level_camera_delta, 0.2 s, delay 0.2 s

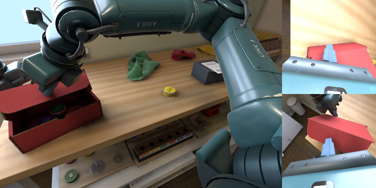R -225 186 278, -61 77 19, 29 0 96, 0. L -366 286 374, 20 93 31, 85 -32 42, 0. Base. Head -37 36. Camera 349, 0 58 81, 100 0 0

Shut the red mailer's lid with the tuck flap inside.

R494536507500500500500 L500500500
